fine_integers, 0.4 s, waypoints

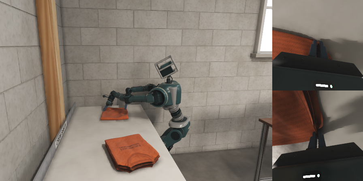R 518 5 821, 7 26 -96, 52 -83 -19, 6. L 698 161 822, 38 40 -83, 55 -82 -15, 9. Base. Camera -560 1793 1527, 45 -86 -23, -88 -47 0
51780,516,82124,-27912,-7746,-2000,636,69839,16102,82202,-26508,-7437,-7065,867,0,0,0

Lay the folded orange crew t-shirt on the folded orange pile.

51299,1319,85422,-28029,-7845,-2035,0,69547,16701,85257,-26517,-7449,-7036,717,-5,4,1
